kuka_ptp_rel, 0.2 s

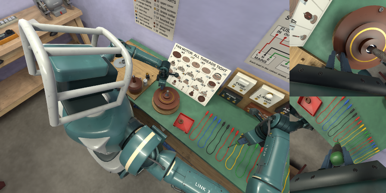R joints 115 83 -108 92 -87 97 -54, 401 -508 272, 0 0 -100, 89 -46 0, 29. L joints 86 13 -108 77 -89 71 3, 495 32 92, 0 0 -100, -88 -47 0, 17. Torso joints 448. Base. Camera -10 -288 928, 36 37 -85, 67 -74 -3

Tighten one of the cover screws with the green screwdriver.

R: PTP_REL {A1 0.02, A2 0.02, A3 0.01, A4 0.05, A5 -0.01, A6 0.02, A7 0.03}
R: GRIP(0.4)
L: PTP_REL {A1 -0.06, A2 0.35, A3 0.18, A4 0.47, A5 -0.25, A6 0.06, A7 24.28}
